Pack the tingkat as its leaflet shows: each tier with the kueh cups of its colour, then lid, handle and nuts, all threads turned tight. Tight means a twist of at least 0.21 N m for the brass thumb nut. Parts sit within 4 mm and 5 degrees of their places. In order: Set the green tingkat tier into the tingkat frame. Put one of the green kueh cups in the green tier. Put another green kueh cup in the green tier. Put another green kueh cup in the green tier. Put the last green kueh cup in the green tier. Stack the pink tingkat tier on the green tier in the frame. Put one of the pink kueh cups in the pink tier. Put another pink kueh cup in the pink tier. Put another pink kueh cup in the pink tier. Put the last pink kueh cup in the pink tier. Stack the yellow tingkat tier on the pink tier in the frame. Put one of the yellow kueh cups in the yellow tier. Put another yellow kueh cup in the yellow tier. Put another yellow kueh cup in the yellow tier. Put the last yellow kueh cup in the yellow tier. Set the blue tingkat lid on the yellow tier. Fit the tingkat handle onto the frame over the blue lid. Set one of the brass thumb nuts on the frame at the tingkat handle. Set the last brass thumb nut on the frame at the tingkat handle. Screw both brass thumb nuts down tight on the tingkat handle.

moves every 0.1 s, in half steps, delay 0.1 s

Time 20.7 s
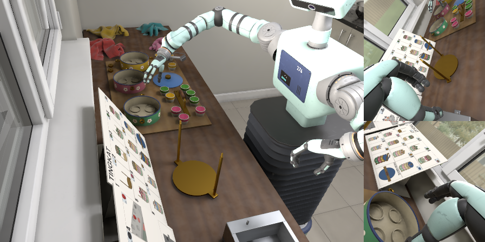C538 R476659521478592466452460422081t513490603i518589604m503590605e551611598 L585628372492600504586509450038t513486604i518435605m504435605e661635359

R501498502500500500500
hold
R502496499
Rt500504501i500496501m500496500
Rt500510501i500490501m500490500
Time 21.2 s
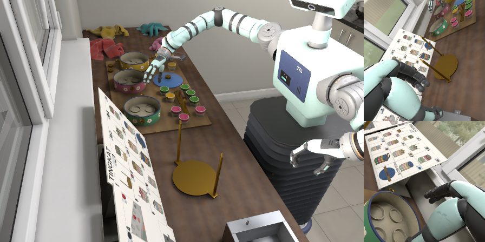C538 R476659520479592466452460422081t513490603i518589604m503590605e551611598 L585628372492600504586509450038t513486604i518435605m504435605e661635359

Rt500511501i500488501m500488500
Rt500513500i500488500m500488500
R501502502t500511500i500489500m500488500
R502518503t500511500i500489500m500488500
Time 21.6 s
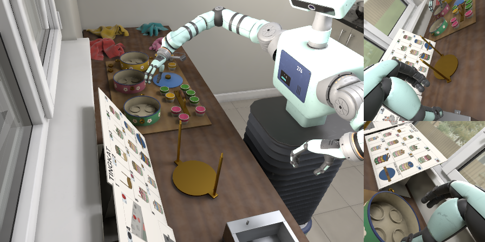C538 R476660520479592466452460422059t513503605i518574606m503576605e551611598 L585628372492600504586509450038t513486604i518435605m504435605e661635359

R502534503t500513500i500489500m500488500
R502552503500498500500t500512500i500489500m500489500
R503562500t500503500i500498500m500499500
R503564500i500498500m500499500
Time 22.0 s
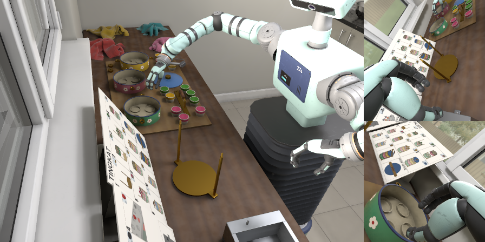C538 R477669521479592466452460422032t513517605i518561606m503562605e551616598 L585628372492600504586509450038t513486604i518435605m504435605e661635359

R503560500500500500500t500503500i500498500m500497500e497542490
R502556503t500506499i500494499m500497499e499540488
R501552502t500501500i500498500m500499500e500540487
R503542500t500502500i500498500m500499500
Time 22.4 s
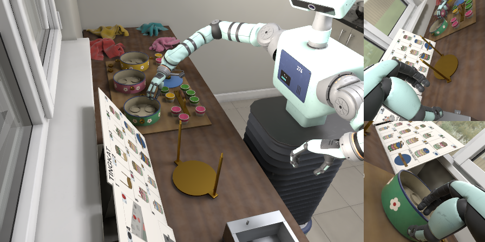C538 R477683521479592466452460422027t513520604i518558605m504560605e550626596 L585628372492600504586509450038t513486604i518435605m504435605e661635359

R503528500t500507499i500496499m500497500
R501510502t500501500i500501500m500498500
Ri500502500
hold
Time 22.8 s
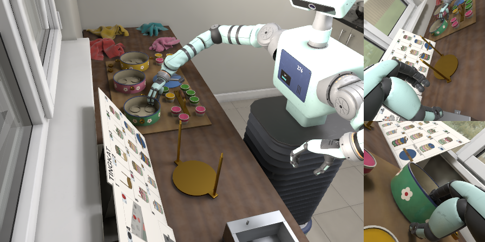C538 R477688521479592466452460422022t513522604i518557605m504558605e551632594 L585628372492600504586509450038t513486604i518435605m504435605e661635359

hold
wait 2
R503494500
hold
hold
